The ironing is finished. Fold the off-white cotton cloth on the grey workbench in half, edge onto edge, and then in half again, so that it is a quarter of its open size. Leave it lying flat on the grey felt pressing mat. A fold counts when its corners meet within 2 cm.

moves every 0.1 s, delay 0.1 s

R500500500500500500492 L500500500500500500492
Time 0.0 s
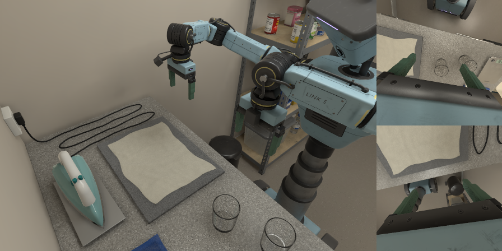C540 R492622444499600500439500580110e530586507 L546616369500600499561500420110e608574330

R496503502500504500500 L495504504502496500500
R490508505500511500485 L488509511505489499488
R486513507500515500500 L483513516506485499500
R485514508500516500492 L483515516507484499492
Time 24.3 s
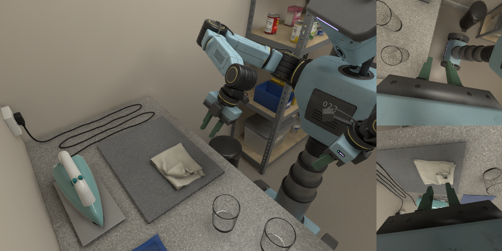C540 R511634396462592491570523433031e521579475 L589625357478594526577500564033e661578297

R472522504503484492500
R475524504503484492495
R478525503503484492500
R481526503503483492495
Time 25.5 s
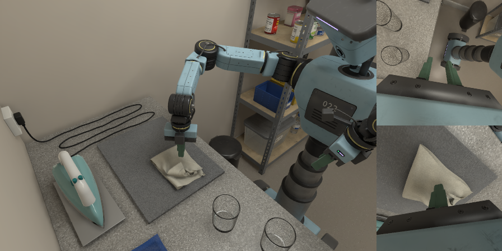C540 R492666399499600490599500490000e516598475 L589625356478594526577500564033e661578297

hold
hold
R500505499
R500509497
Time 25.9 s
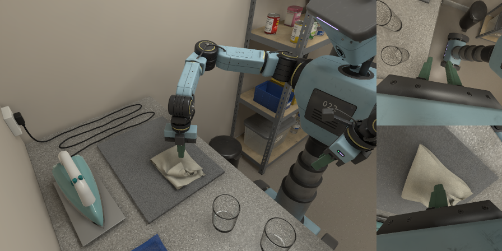C540 R492666399499599490599500489000e516599475 L589625356478594526577500564033e661578297

R499509495
R499506493
R499504490
R499501487
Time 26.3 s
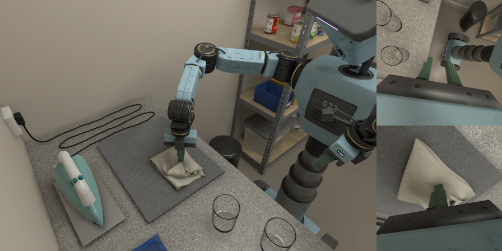C540 R492669396499600490599500489000e516600472 L589625357478594526577500564033e661578297

R499499485
R499499485
R498499485e500497482
R498498484
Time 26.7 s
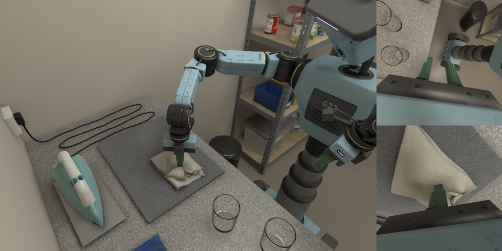C540 R491669389499600490599500489000e516600465 L589625357478594526577500564033e661578297

R498497485
R499498487
R500499492
hold
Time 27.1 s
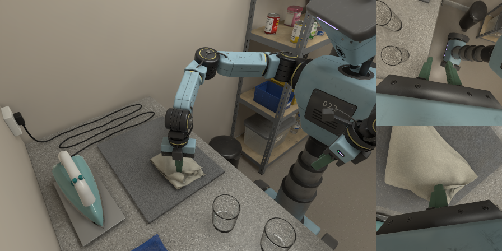C540 R491668384499599490599500489000e516600459 L589625356478594526577500564033e661578297

hold
hold
R499499495
R499498490
R499497488
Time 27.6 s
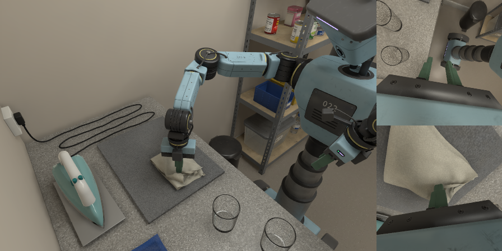C540 R491668382499599490599500489000e516600457 L589625357478594526577500564033e661578297

R499497488
R498496488
R499496489
R500498493
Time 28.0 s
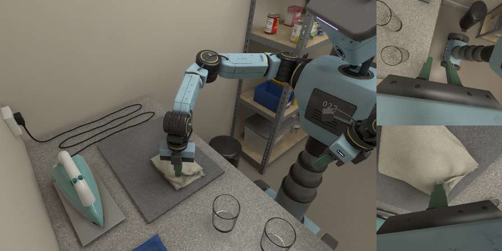C540 R490666377499599490599500489000e517600452 L589625356478594526577500564033e661578297

R500499498
hold
hold
hold
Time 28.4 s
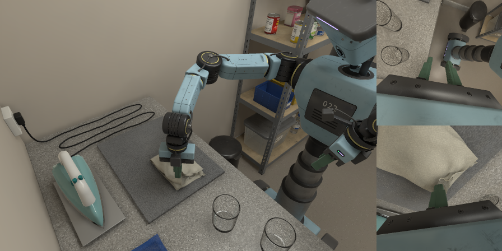C540 R490666376499599490599500489000e517600451 L589625357478594526577500564033e661578297

R500493501503500500500
R500487502507500499509
R502485504507500499500
R504487507505500499511
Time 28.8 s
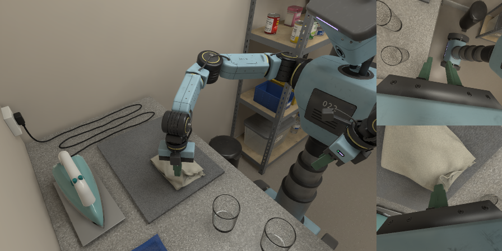C540 R490662377500600496599500489008e518597448 L589625356478594526577500564033e661578297

R504492510503500500500
R504497510501496500514
R502499506500481500500
R501499502500464500500
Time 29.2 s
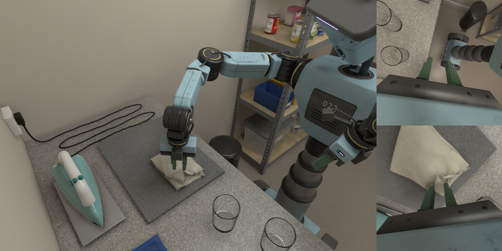C540 R492659381500600500600500496030e518596451 L589625356478594526577500564033e661578297

R501500500500454500500
R500501500500451500500
R499500500500450499500
R499500500500450499500e500501498
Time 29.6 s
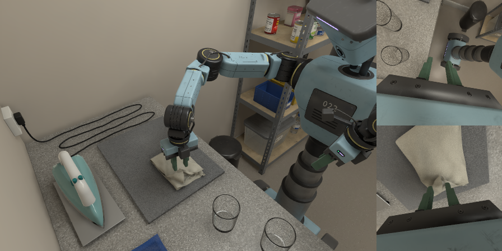C540 R492659381500600500580500560030e517598451 L589625356478594526577500564033e661578297

R500500500500451500500
R501500500500453500500
R501500500500458500500
R500500500500466500500
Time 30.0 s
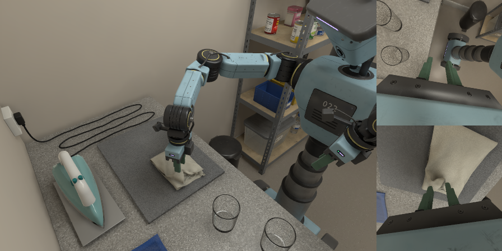C540 R492659381500600500520500598030e517598451 L589625356478594526577500564033e661578297

R499500500500480500500
hold
R500500500
hold
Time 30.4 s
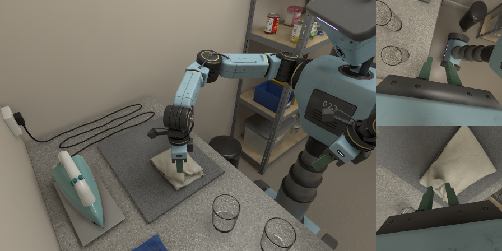C540 R492659381500600500495500600030e517599451 L589625356478594526577500564033e661578297

R500500501499500500500
R500502504492500499500
R500504507485500499500
R499506509482500499500
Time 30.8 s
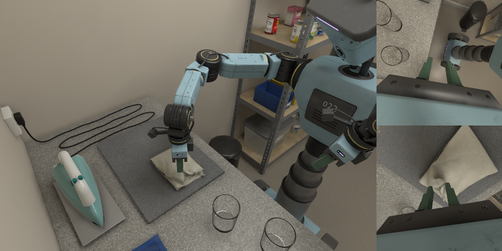C540 R492660382501600492495508600030e516600460 L589625356478594526577500564033e661578297

R499507507482500499497
R500508504482500499500
R500509502482500499500
R500508501482500498500e503512530
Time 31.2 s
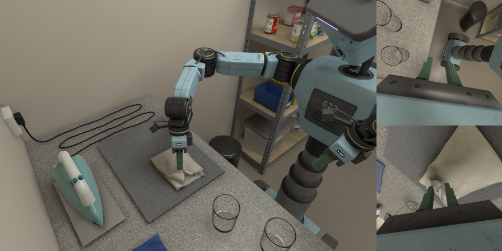C540 R492663384502594465495535594027e516606476 L589625356478594526577500564033e661578297

R500507500481500498500
R500505498481500499500
R501504497483500499500
R500502494490500499500
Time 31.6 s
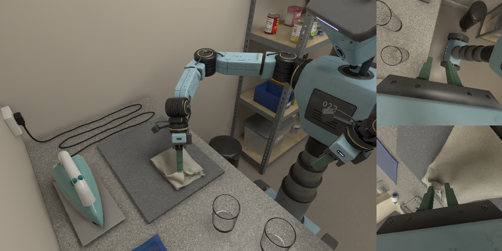C540 R492666384503580440496560580027e518612487 L589625357478594526577500564033e661578297

R500501491497500500500
R501500489
R501500492
R500499496
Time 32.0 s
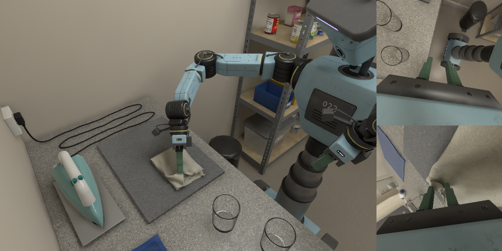C540 R492666380503577436496564577027e518613485 L589625356478594526577500564033e661578297

R500500499500500500497
hold
R500500500
hold
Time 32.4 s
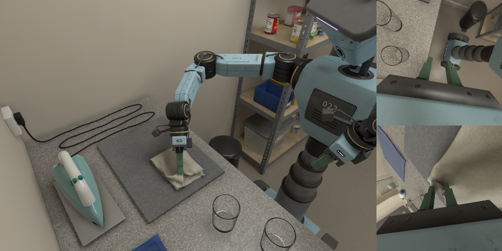C540 R492666380503577436496564577024e518613484 L589625356478594526577500564033e661578297

hold
R500501501500500500495
R499502502
R499502503500500500495
R500502503
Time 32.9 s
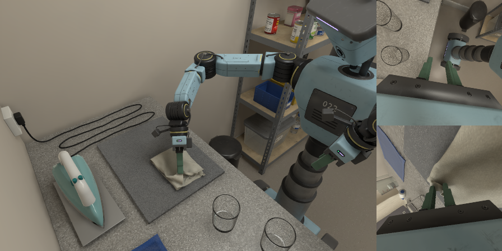C540 R492667380503577436496564577014e518613485 L589625356478594526577500564033e661578297

R501502502500500500496
R500502502
R500501501500500500497
hold
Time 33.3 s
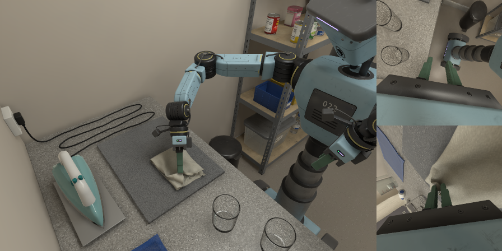C540 R492667381503577436496564576005e518614486 L589625356478594526577500564033e661578297

R500500500500500500497
hold
hold
R499496497508501500500
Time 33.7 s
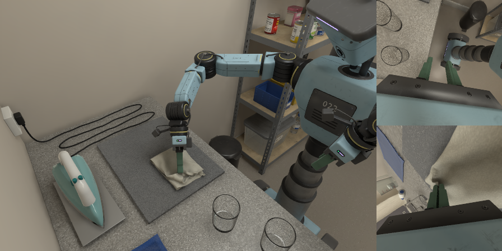C540 R492667381503577436496564576002e518614486 L589625356478594526577500564033e661578297

R499492493515502500500
R498490490518503500505
R498493490519504500500
R498495490519504500500
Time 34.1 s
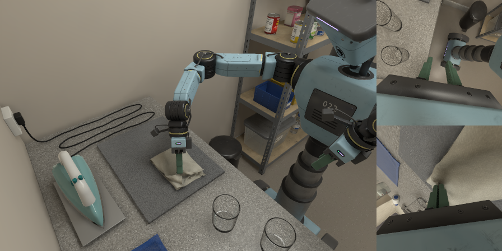C540 R491664378502589454499546589003e516607472 L589625356478594526577500564033e661578297

R498497489519503500500
R498498489519503500500
R498500489519503500500
R498502490519503500500
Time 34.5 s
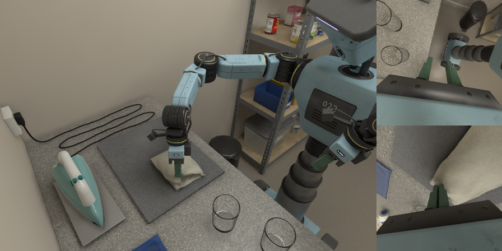C540 R490663374501598481504519598003e517602451 L589625356478594526577500564033e661578297

R498503490519503500500
R498505491518503500500
R499507492517503500500
R499504496511502500500
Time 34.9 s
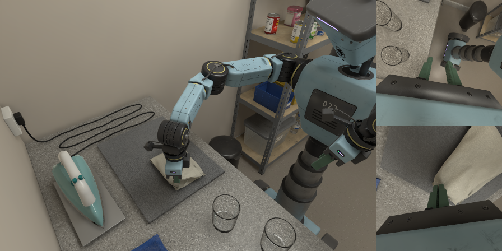C540 R489665369501600509509491599003e525604428 L589625356478594526577500564033e661578297

R500501499
hold
hold
hold
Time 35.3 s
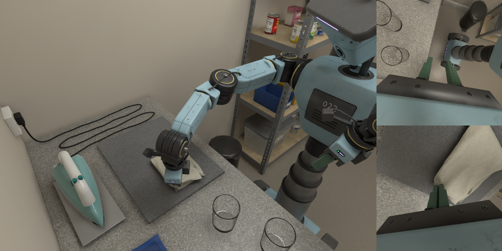C540 R489666369502599515510485598003e527605425 L589625357478594526577500564033e661578297

R500501504504499500500
R500501508508497500500
R500501509510496499500
R500501508509497499500
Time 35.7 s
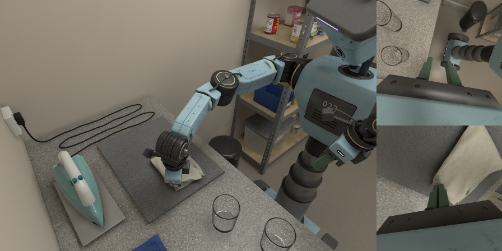C540 R489666371501597523507477597002e530606420 L589625357478594526577500564033e661578297

R500501505506498500500
hold
R500500501
hold
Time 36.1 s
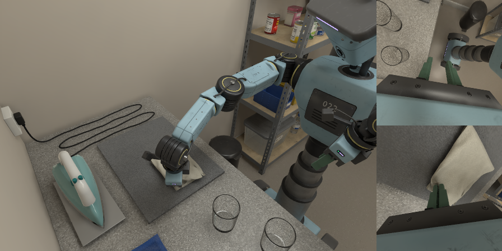C540 R489666373501595530504470595002e532607418 L589625357478594526577500564033e661578297

hold
R501500495495502500500
R501501490491503500500
R500501490490503500500
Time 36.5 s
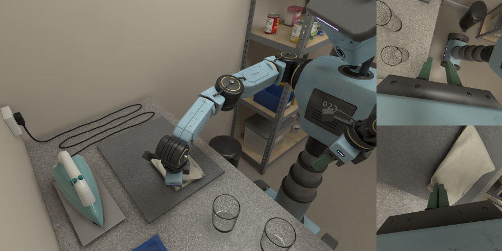C540 R489666371501597525506475597002e530606421 L589625356478594526577500564033e661578297

R500500490491503501511
R499500492491502501500
R499500494491501501517
R499500494491500501500
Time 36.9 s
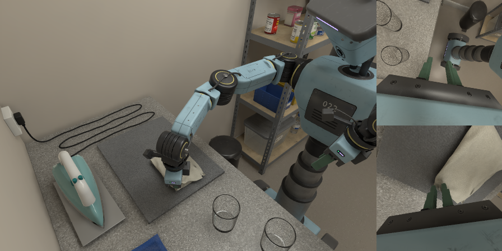C540 R489666368501599511510488599020e526605427 L589625356478594526577500564033e661578297

R499500492492500500500
R500499491495500500500
R500499491
R499497491
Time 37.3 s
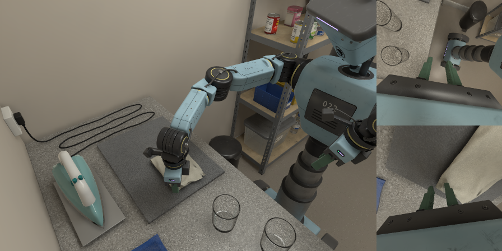C540 R489666364500600502510498600027e525605428 L589625356478594526577500564033e661578297

R499495492
R501489497500504500500
R503483503500508500500
R506482509500512500500
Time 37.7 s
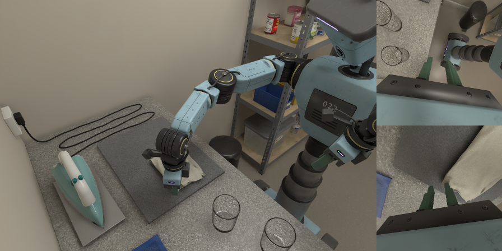C540 R489662362500600502514498599027e526602427 L589625356478594526577500564033e661578297

R510484513500515500500e489484523
R512487518500517500500e488483530
R514491521500518500500
R516495523499518500500
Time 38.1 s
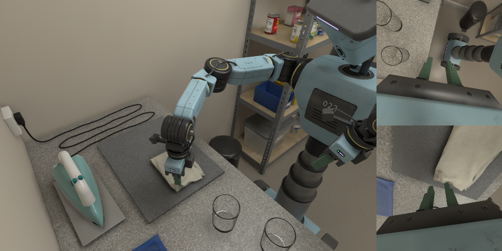C540 R494656368500600502536498593027e521596439 L589625356478594526577500564033e661578297

R516498524499517500500
R516501524500517500500
R516504522500517500500
R514507519500517500500
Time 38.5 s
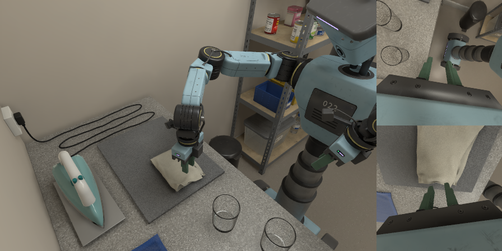C540 R501656379500600500560500580027e518594453 L589625357478594526577500564033e661578297

R512510517500517500500
R508513512500515500500
R505514508500512500500
R503509504500507500500
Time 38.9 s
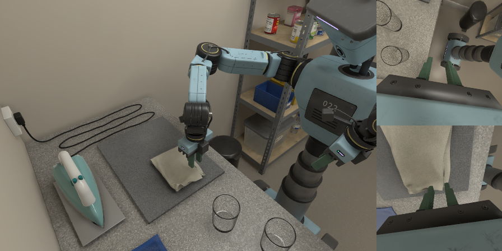C540 R506660385500600500577500564027e517595459 L589625357478594526577500564033e661578297

hold
hold
hold
hold
R501501503497503506500
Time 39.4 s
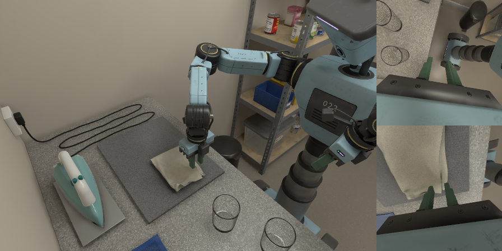C540 R506662386500600500579500561027e517595460 L589625356478594526577500564033e661577297

R502502506493506512500
R503502507491506514500e500494522
R503504506491506514500e501494518
R501505504491507514500
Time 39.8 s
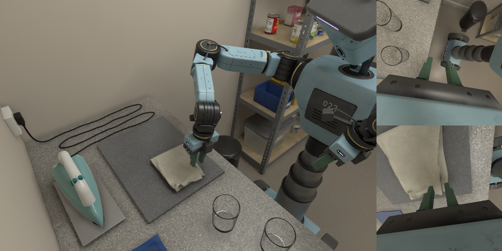C540 R507663388482598491582520554027e517593468 L589625357478594526577500564033e661578297

R500507503491507514500
R500508501491506514500
R499509500492506512500
R499505500495504507500
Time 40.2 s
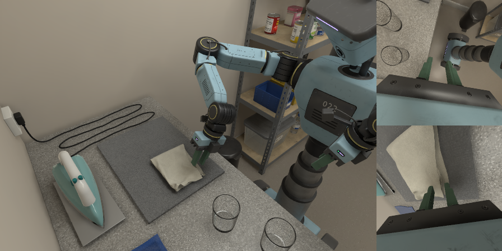C540 R507666389461590481580544541027e517595471 L589625357478594526577500564033e661578297

hold
hold
hold
R497503502499500503500
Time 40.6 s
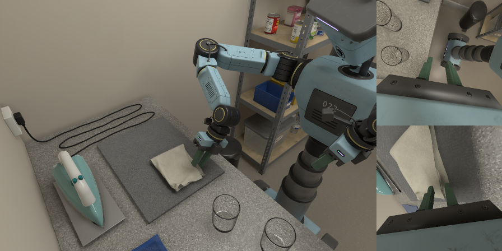C540 R507667389457588479579548538027e517595471 L589625357478594526577500564033e661578297

R495506504498500505500
R495506503
R494504499499500501500
R493502497499500502500
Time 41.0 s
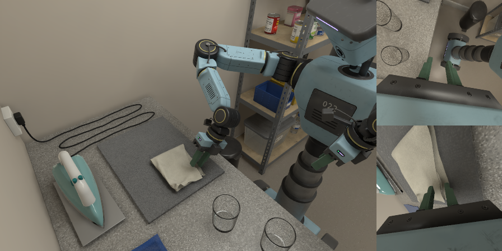C540 R505669390453585477577552537027e516597472 L589625357478594526577500564033e661578297

R493500496499500504500
R494498497497500507500
R494497498495500509500
R497498499496500506500
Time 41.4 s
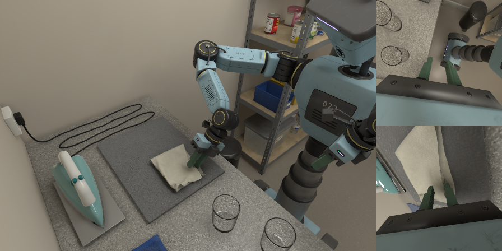C540 R502669389447581474572559535027e516598472 L589625356478594526577500564033e661578297

R499499499
R500500500500500501500
R500500500
hold
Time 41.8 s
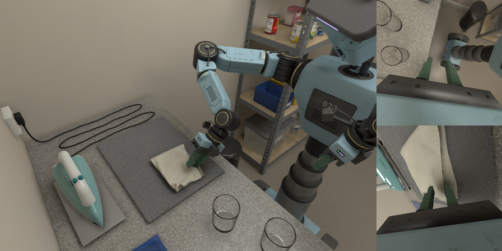C540 R502668389443578473570563534027e516599472 L589625356478594526577500564033e661578297

hold
R501501500500500500495
R502502501
R503502501500500500495
R503502502
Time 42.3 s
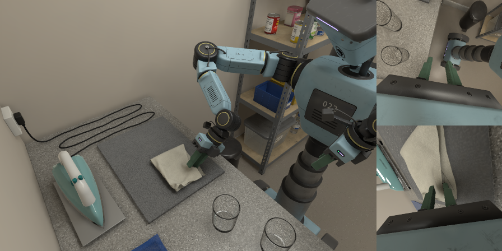C540 R502669389443578473570563534017e516599472 L589625356478594526577500564033e661578297

R503503501500500500495
R502503501
R502502501500500500497
R502501501
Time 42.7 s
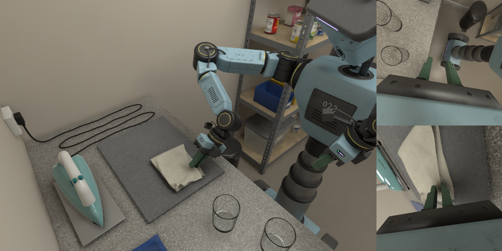C540 R503670389443578473570563534009e516600472 L589625356478594526577500564033e661578297

R501501501500500500497
hold
R500500500500500500497
hold
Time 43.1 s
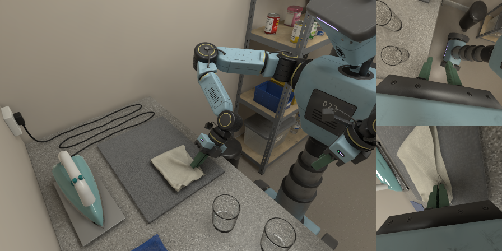C540 R504670390443578473570563534003e516600472 L589625356478594526577500564033e661578297

hold
R501495500500500500505e500494501
R502491501e501492501
R503491503
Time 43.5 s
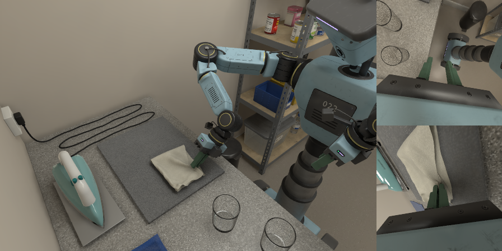C540 R504668390443577472570563534003e516598472 L589625356478594526577500564033e661578297

R504494505
R503496503
hold
hold
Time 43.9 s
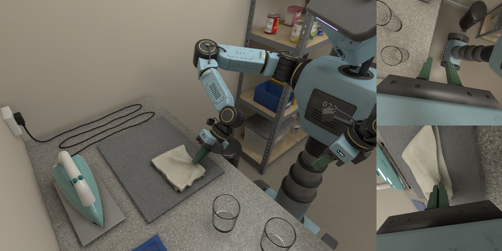C540 R505666391443578473570563534003e516597474 L589625356478594526577500564033e661578297

R500500500
R502500501
R505502502
R507504503
R506507503
